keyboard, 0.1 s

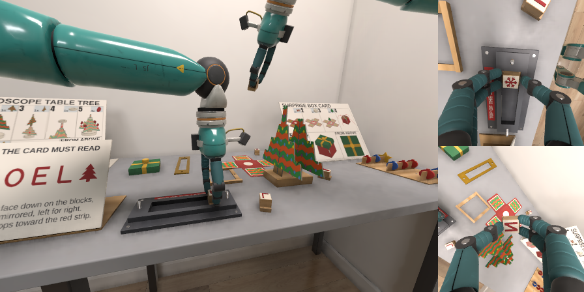R 106 -103 462, -15 80 58, 44 -47 76, 21, tips 0 -19 145, 12 19 146, -12 19 146. L -11 168 299, 2 100 2, 22 2 -98, 31, tips 0 25 145, 12 -24 147, -12 -24 146. Base. Camera 205, 0 21 98, 100 0 0

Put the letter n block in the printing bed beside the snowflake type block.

R> x15 L> z7
